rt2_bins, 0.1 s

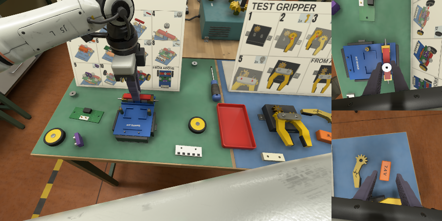R 242 -549 85, -21 -34 -92, -85 53 0, 52. L 482 15 81, 0 0 -100, 98 -19 0, 24. Base. Head -11 56. Camera 140 -14 468, 55 -11 -83, -20 -98 0

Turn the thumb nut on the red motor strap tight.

0 128 128 128 128 128 128 152 128 128 128 128 128 89 255 128 128 128 128 128
